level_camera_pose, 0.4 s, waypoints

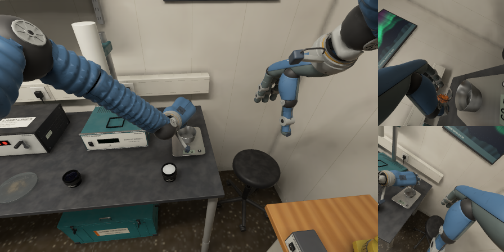R 276 338 491, 0 100 0, -10 0 100, 154, tips 26 -17 196, 37 167 199, 7 168 200, -22 168 194. L -44 570 754, -22 74 63, -57 43 -70, 62, tips 27 -29 198, 37 -118 200, 7 -117 200, -22 -111 194. Camera 703, 0 63 77, 100 0 0
R569584373500600500490500600154t500500500i500500500m500500500r500500500 L489643439478574563443543430062t500500500i500500500m500500500r500500500

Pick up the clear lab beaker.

L490642438471565570438542434047t501478496i500513497m500508498
